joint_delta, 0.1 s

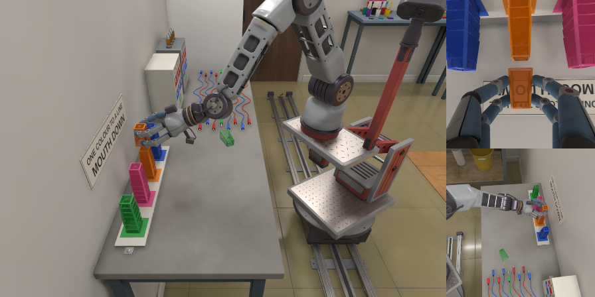R joints -4 31 111 -124 40 56, 1006 -82 186, 79 -48 -38, 52 86 0, 34, tips 18 -25 147, 18 26 147, -18 23 146, -18 -23 146. Torso joints 382. Base. Camera 1152 667 680, -39 -69 -61, -87 50 0

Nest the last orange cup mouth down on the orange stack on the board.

R509503509457497531485t500505499i500493498m500494498r500505499 B500500500
